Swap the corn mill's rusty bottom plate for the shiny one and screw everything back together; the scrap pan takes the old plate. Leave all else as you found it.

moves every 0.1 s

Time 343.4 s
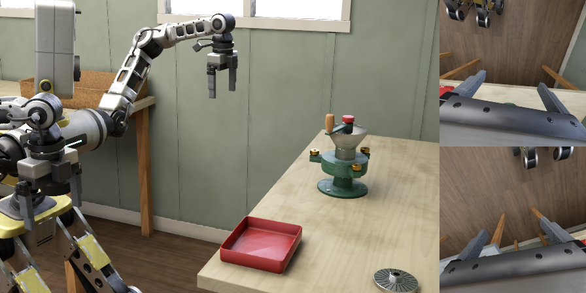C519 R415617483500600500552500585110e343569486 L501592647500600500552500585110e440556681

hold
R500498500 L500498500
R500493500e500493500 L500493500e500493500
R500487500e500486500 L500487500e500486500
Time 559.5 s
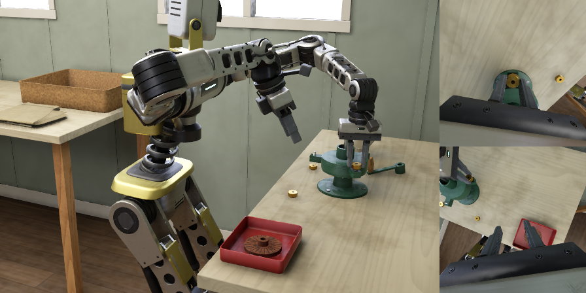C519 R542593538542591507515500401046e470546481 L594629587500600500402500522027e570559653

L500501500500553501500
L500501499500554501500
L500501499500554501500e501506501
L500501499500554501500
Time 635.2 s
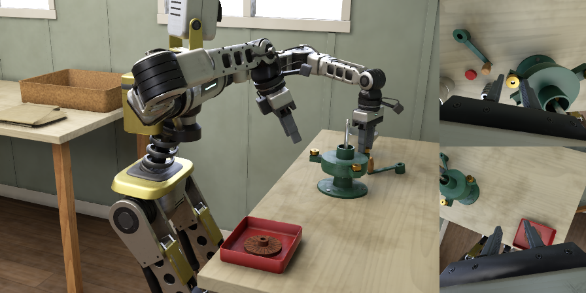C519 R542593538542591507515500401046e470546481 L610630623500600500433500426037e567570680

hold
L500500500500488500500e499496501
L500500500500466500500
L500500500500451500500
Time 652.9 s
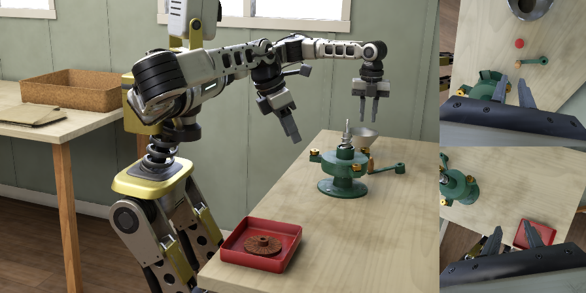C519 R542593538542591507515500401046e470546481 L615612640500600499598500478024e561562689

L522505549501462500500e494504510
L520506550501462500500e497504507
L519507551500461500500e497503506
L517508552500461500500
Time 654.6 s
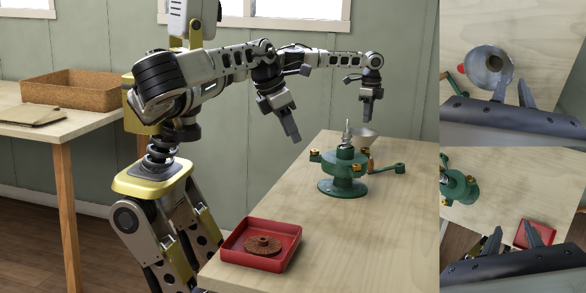C519 R542593538542591507515500401046e470546481 L632628697500600500552500585024e560571693

L500510500
L500515500
L500517500
L500514500
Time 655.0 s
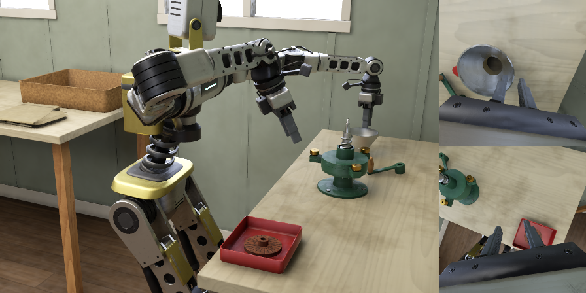C519 R542593538542591507515500401046e470546481 L632634697500600500552500585024e560574692

L500508500
L500503500
L500501500
hold
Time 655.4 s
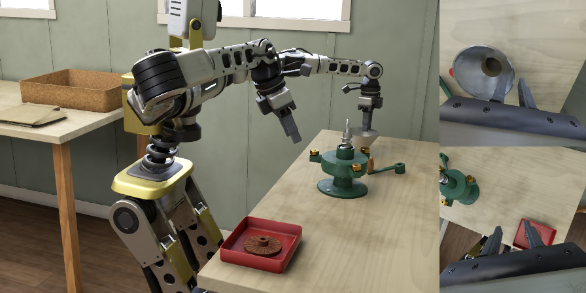C519 R542593538542591507515500401046e470546481 L632636697500600500552500585024e560575692

hold
L500500500500500500476
hold
hold
hold
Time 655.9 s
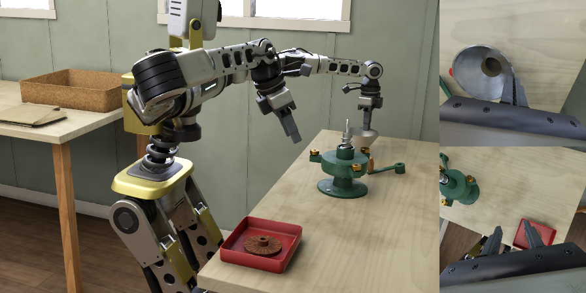C519 R542593538542591507515500401046e470546481 L632636697500600500552500585003e561575692

hold
hold
L500492500
L499482497e498489502
L496472486499501500500e494483507
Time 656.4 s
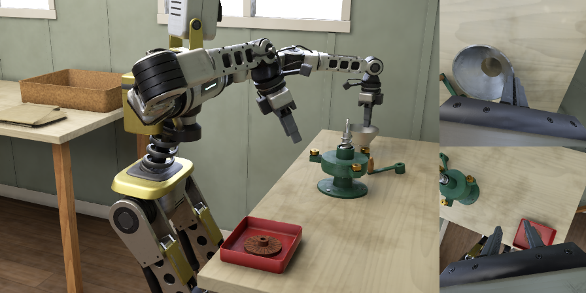C519 R542593538542591507515500401046e470546481 L632633697500600500553500585003e560573693

L492465475499503500500
L489463467500507500500
L488463462500510500500
L487465460500513501500
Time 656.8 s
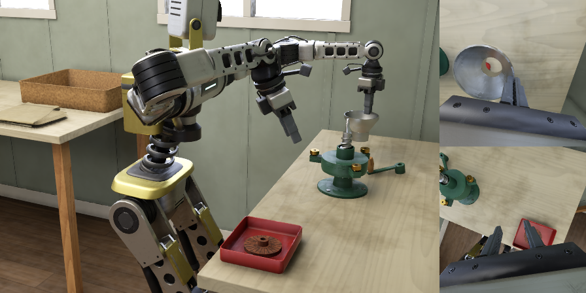C519 R542593538542591507515500401046e470546481 L627615681500600501563499578003e557566697

L487467459500515501500
L487468458499515500500
L487468458499515500500e504485491
L487468458500516501500e505484487
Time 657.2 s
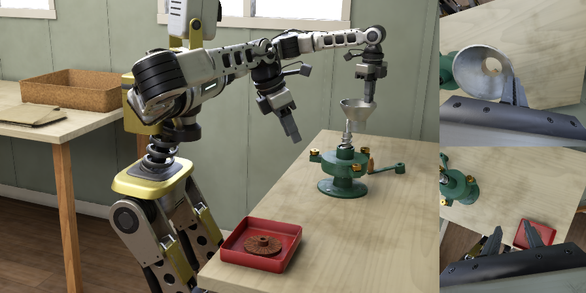C519 R542593538542591507515500401046e470546481 L622603665501600500577499563003e557560695

L487469457500516501500e505485485
L487470457499515500500e507486483
L486471457500515500500e506485481
L486472456500515500500
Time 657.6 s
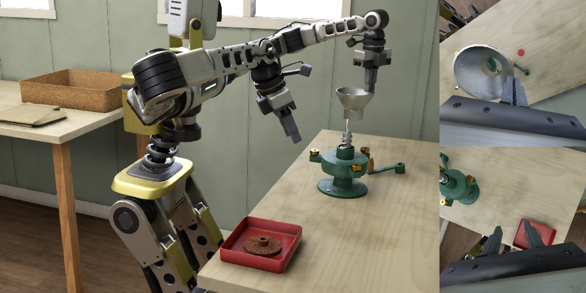C519 R542593538542591507515500401046e470546481 L615588643501600501592499540003e560553687

L486472455500515500500
L486474455500515501500
L486476455500513501500
L487481456500510500500e502482471
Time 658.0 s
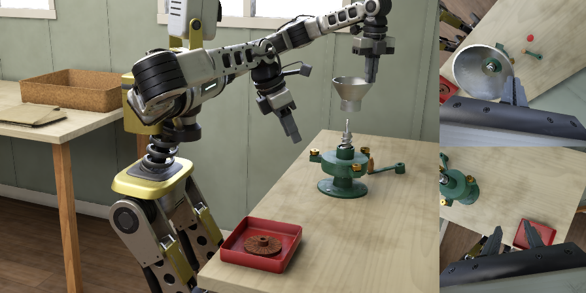C519 R542593538542591507515500401046e470546481 L609576623500600501598500520003e563547674

L487488459499507500500e499481474
L490502470499504500500e500492484
L494519481
L498535492
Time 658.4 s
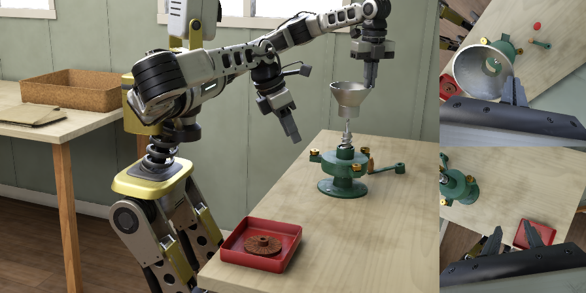C519 R542593538542591507515500401046e470546481 L605580611501600500599499515003e564544667

L500544498
L500543500
L500535500e503512507
L500523501
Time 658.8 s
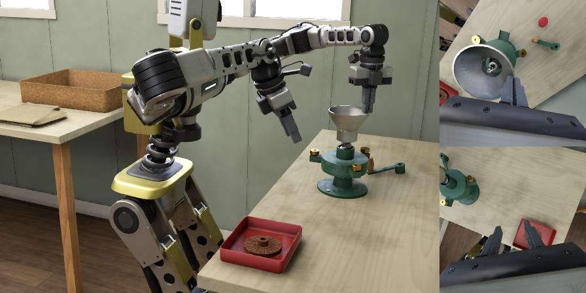C519 R542593538542591507515500401046e470546481 L605598611500600500599499515003e566551671

L499514500
L500507500
hold
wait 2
L500500500
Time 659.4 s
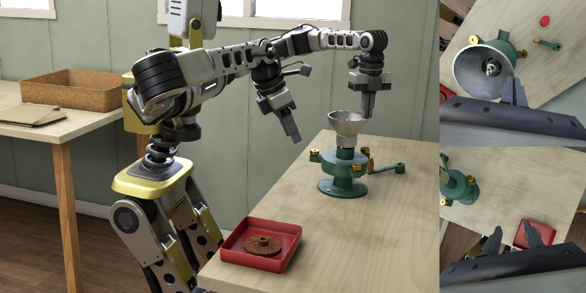C519 R542593538542591507515500401046e470546481 L605601611500600500599500515003e566553671

L499502500
L499504501
L500504501
L500504500
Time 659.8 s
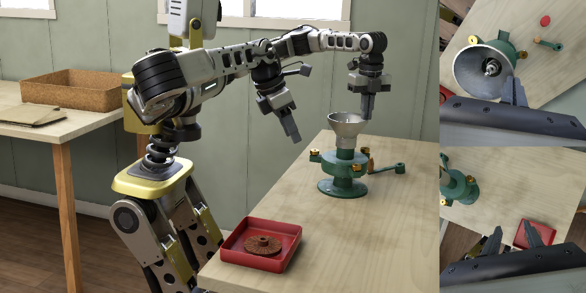C519 R542593538542591507515500401046e470546481 L605602611500600500599500515003e566553672

L500503499
L500502500
hold
hold
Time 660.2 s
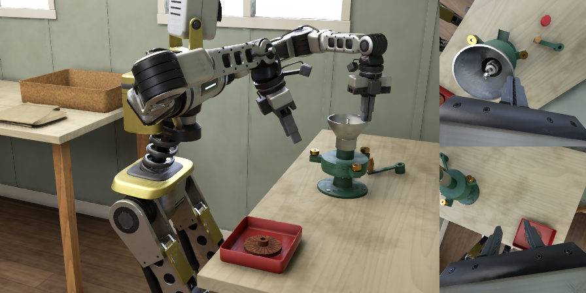C519 R542593538542591507515500401046e470546481 L605603611500600500599499515003e567554672

hold
L500504500
L500509500
L500513500
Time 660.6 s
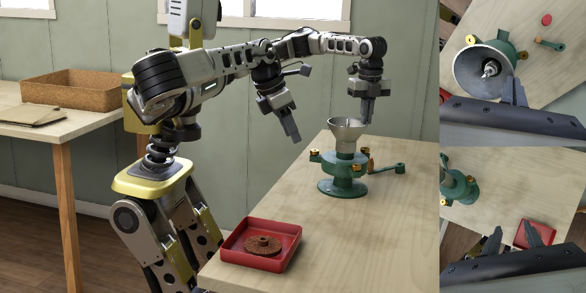C519 R542593538542591507515500401046e470546481 L605605611500600500599500515003e567555672

L499515500
L499512500
L500507500
L500503500
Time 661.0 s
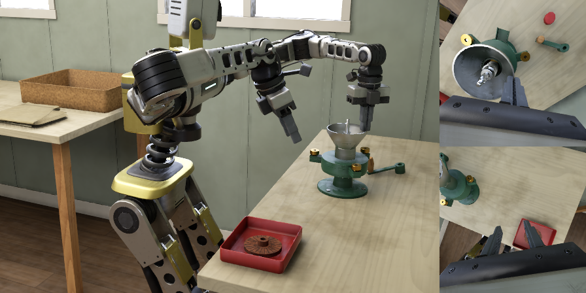C519 R542593538542591507515500401046e470546481 L605610611500600500599500515003e567557673

hold
hold
L500500500500500500521
hold
hold
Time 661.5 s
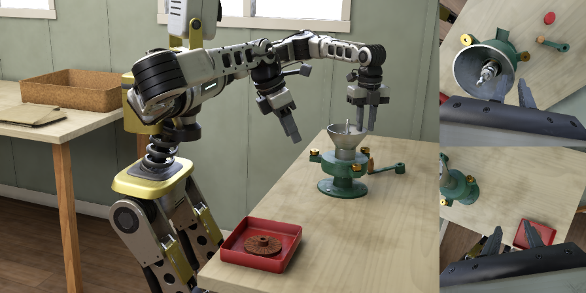C519 R542593538542591507515500401046e470546481 L605611611500600500599500515024e567557673

hold
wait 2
L500492500
L501485501500500500524
L507484506500497500500
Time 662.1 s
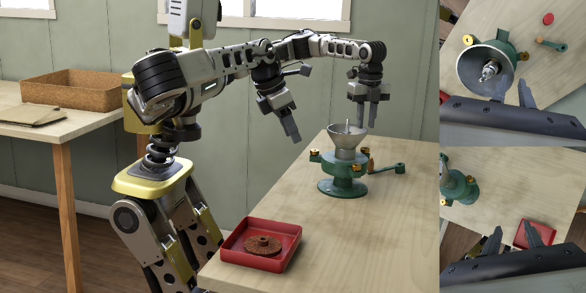C519 R542593538542591507515500401046e470546481 L605607612500600500599500515024e567556672

L516489513499492500500e498495502
L526501522497479499500e498500507
L533512528496466498500e498507511
L535519530495458497500e499511512
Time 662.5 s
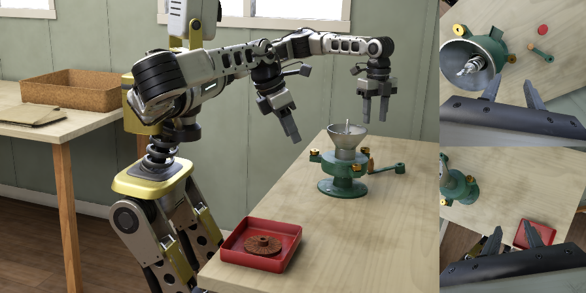C519 R542593538542591507515500401046e470546481 L616607620502600497589500545048e566557675

L535522528495455496500e500511509
L534525528496454496500e500511506
L533527527497455495500e501511503
L532531526498455494500e502511499
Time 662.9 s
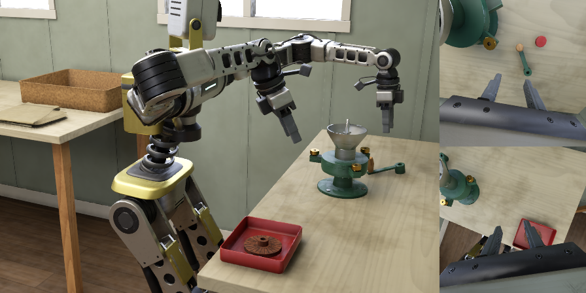C519 R542593538542591507515500401046e470546481 L631618633511599495540500592048e566562678

L529534523499457494500
L524536517499468495500
L518536511500481496500
L511528505500492498500
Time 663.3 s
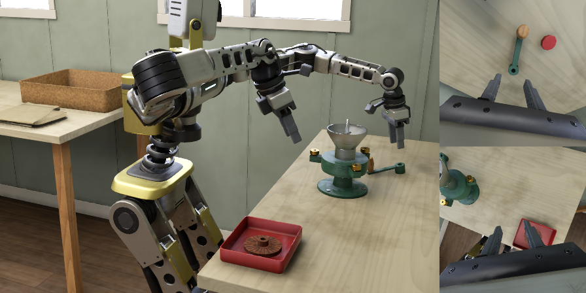C519 R542593538542591507515500401046e470546481 L642634641519598502491500600048e569569674

L505518501
L502508500500500500500
hold
hold
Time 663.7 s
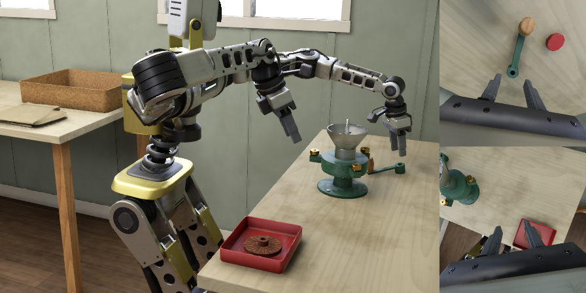C519 R542593538542591507515500401046e470546481 L643639641520598502489500599048e569572672

hold
hold
L502505500
L505510500
L506518500
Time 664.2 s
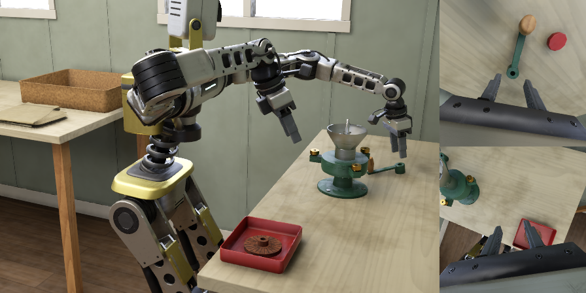C519 R542593538542591507515500401046e470546481 L644641641519598502489500599048e570573671

L507524500
L505525500
L502521500
L500514500
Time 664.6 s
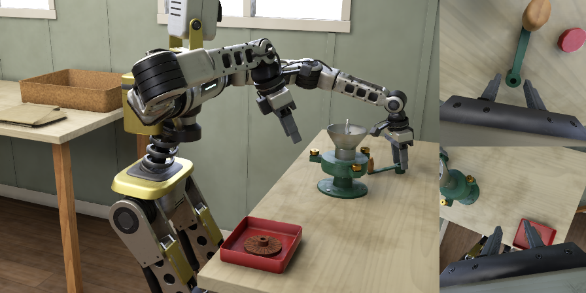C519 R542593538542591507515500401046e470546481 L646651641519598502489500599048e571580666

L500508501
L500503500
L500501500
L500500500
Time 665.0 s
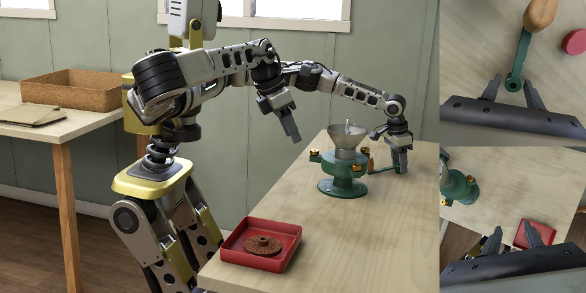C519 R542593538542591507515500401046e470546481 L646653641519598502489500599048e571581666

hold
L500500500500500500471
hold
hold
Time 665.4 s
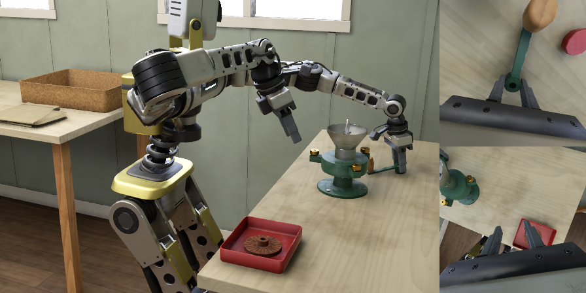C519 R542593538542591507515500401046e470546481 L646653642520598502489500599032e571581666

hold
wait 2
L500492500
L500482500e500487504
L499467499500498500500e499479507
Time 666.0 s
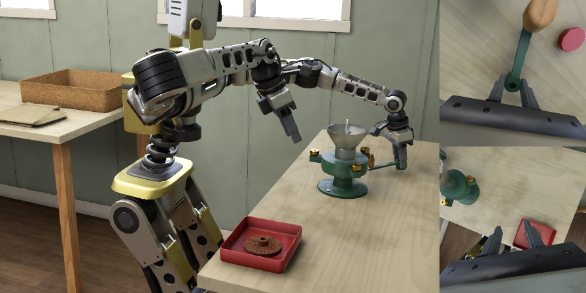C519 R542593538542591507515500401046e470546481 L646648642520598502489500599032e570578667

L496457498500496501500e498476508
L493451497500493503500e497474505
L490450495499491504500
L486450492499489504500
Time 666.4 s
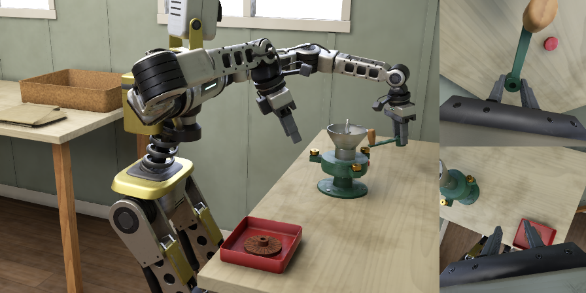C519 R542593538542591507515500401046e470546481 L643626640516599503477500597032e570567669

L482453490499487504500
L477456487499487504500
L473459484499487504500e494477504
L469463482498486504500e493478505
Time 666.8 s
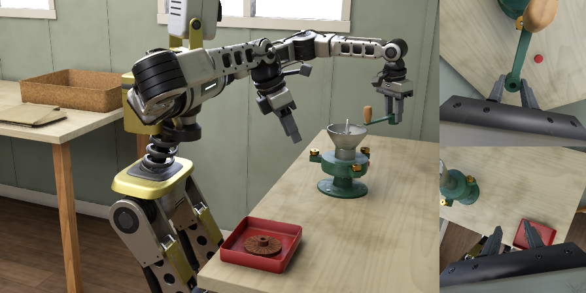C519 R542593538542591507515500401046e470546481 L632607633510599505458500591032e567557671

L465467480498486504500e493481506
L462472478498487504500e493484506
L459476475498487504500e494486504
L458481474498487504500e494489504
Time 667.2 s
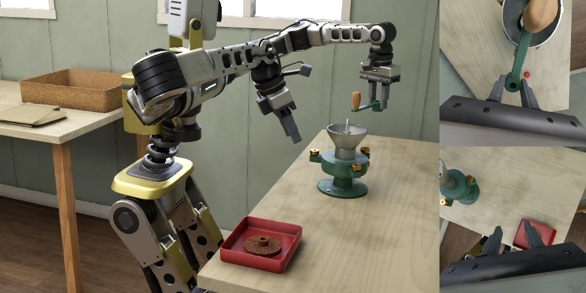C519 R542593538542591507515500401046e470546481 L615595623504600503440500580032e564550674

L457485473497487504500e495490503
L457490474497489503500e496491502
L459495475498492503500e497494501
L466503479498495502500e499497500
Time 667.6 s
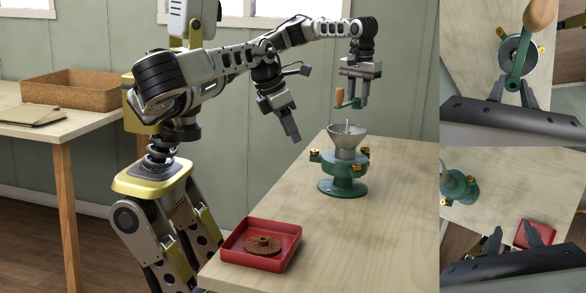C519 R542593538542591507515500401046e470546481 L597592612501600501429500570032e562546675

L475510484
L487512491499499501500
L496510497
L499506500
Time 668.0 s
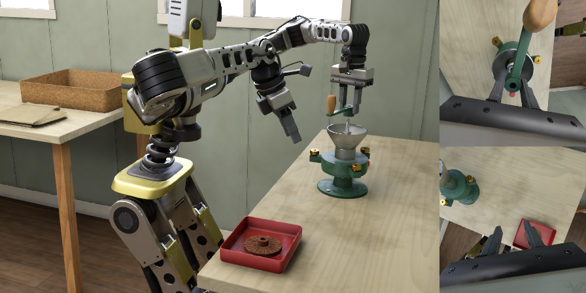C519 R542593538542591507515500401046e470546481 L592597609500600500428500569032e563546675

L500502500
hold
hold
hold
L500502500
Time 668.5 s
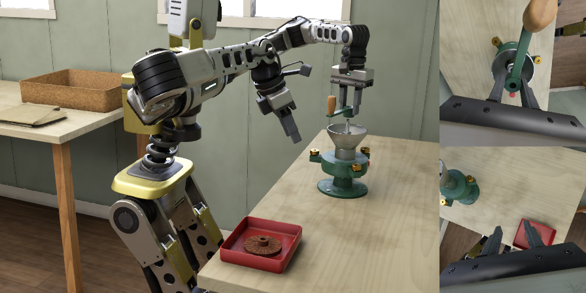C519 R542593538542591507515500401046e470546481 L592597609500600500428500569032e563547675

L500504500
L500509500499500501500
L500513500
L500519500
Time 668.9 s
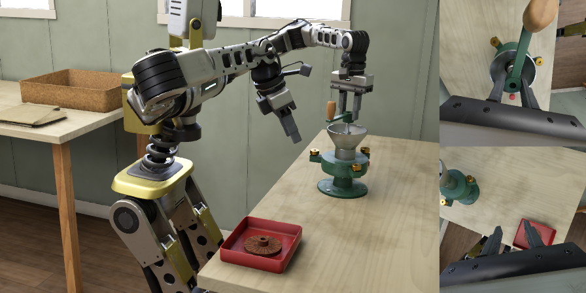C519 R542593538542591507515500401046e470546481 L592602609499600500428500569032e563548676

L500523500
L500518500
L500511500
hold
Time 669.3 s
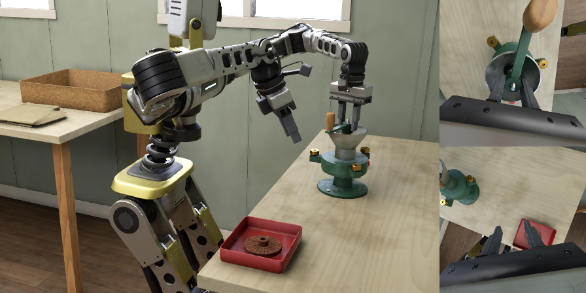C519 R542593538542591507515500401046e470546481 L592609609499600499428500569032e565552676

L500501500
hold
hold
L500501500500500500517
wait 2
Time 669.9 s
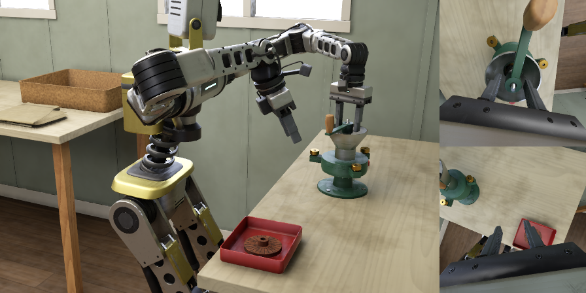C519 R542593538542591507515500401046e470546481 L592609609500600500428500569049e565552676

hold
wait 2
L500492500e498493499
L500484501
L502477504
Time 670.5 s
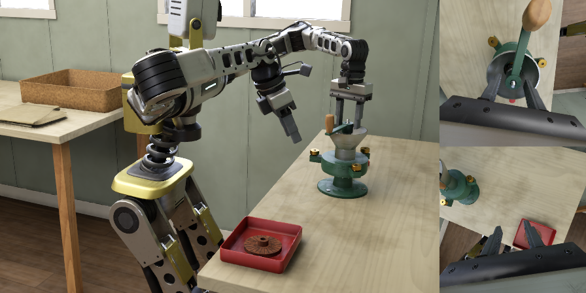C519 R542593538542591507515500401046e470546481 L592606609499600499428500569049e564550676

L505476509500499500503
L512488520500495500500
L519504530500491500500
L522516535500487500500
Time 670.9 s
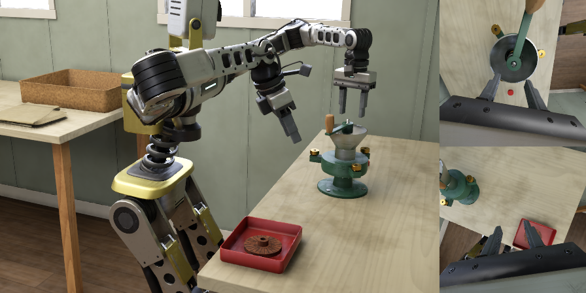C519 R542593538542591507515500401046e470546481 L597601618500600499423500564052e562550681

L521522534501484500500
L520525533501482500500e495509515
L519527532500482499500
L519527531500483499500
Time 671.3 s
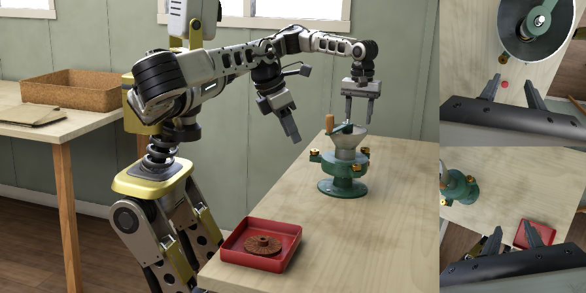C519 R542593538542591507515500401046e470546481 L606611633500600500409500542052e560555688

L519529530500483500500
L518530529500482500500
L518530529501483500500
L518532529500484500500
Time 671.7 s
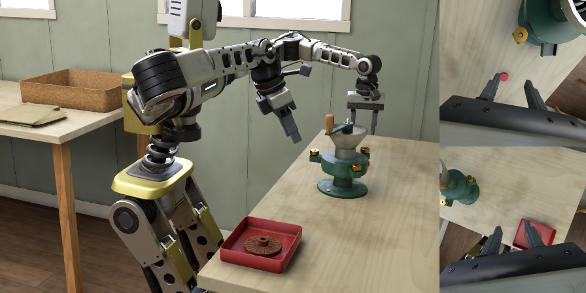C519 R542593538542591507515500401046e470546481 L614625646499600500401499516052e559561692

L517535528500485499500
L514536524500489499500e502511500
L511535518500493500500
L506527509
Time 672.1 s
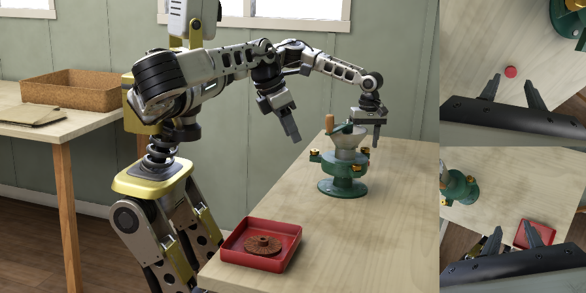C519 R542593538542591507515500401046e470546481 L621640656500600500400500498052e560567692

L502518502
L500508500
L500502500
hold
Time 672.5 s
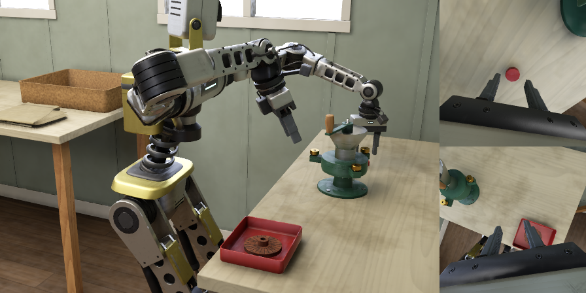C519 R542593538542591507515500401046e470546481 L621645657500600500400500498052e561569691

L500500499
hold
hold
hold
L500505500500499500500
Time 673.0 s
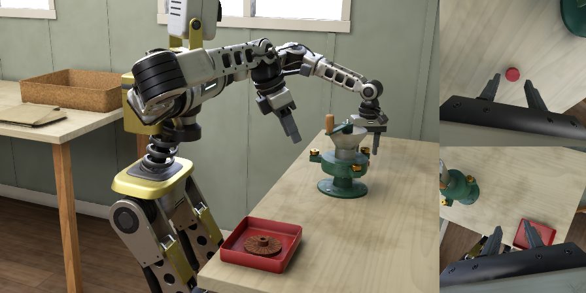C519 R542593538542591507515500401046e470546481 L621645657500600500400500498052e561569691

L500512500500498500500
L500518500
L500520500500499500500
L500516500
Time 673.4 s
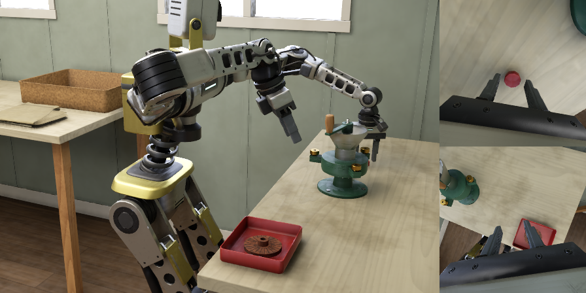C519 R542593538542591507515500401046e470546481 L621651657500600500400500496052e562572690

L500510500
hold
hold
L500500500
hold
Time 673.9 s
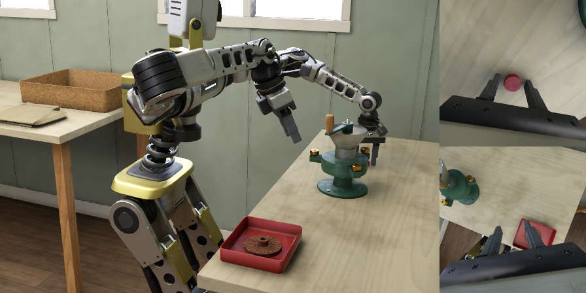C519 R542593538542591507515500401046e470546481 L621655657500600500400500496052e562574689

L500500500500500500471
hold
hold
hold
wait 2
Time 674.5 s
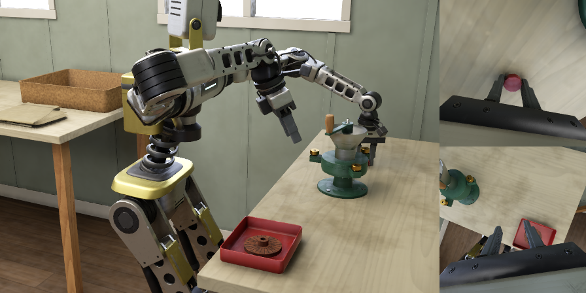C519 R542593538542591507515500401046e470546481 L621655657500600500400500496035e562574689

L500492500
L500482499
L500469494e498485502
L500458488e498480500
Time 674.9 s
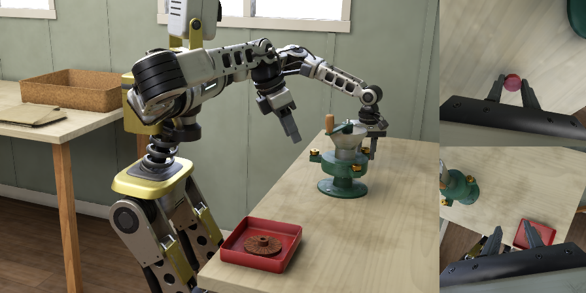C519 R542593538542591507515500401046e470546481 L621647656500600500400500496035e562570690

L499454480e500481496
L498456475500499500500e502482492
L495458470
L493460467500499500500
